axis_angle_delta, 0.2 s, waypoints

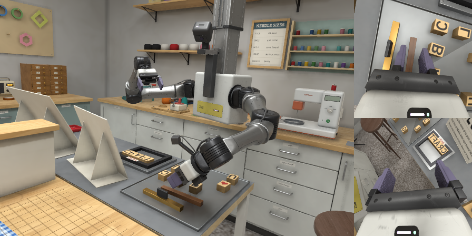R 471 -36 307, 11 77 -63, 98 -20 -8, 94. L 662 441 59, 24 -68 -69, -94 -33 0, 32. Base. Camera 1122 1004 409, -61 -77 -20, -79 61 6

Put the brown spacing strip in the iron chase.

left position: 0.1 0.0 -0.7; rotation: 0.00 -0.01 -1.00 0.8
base: 0.0 0.0 0.0
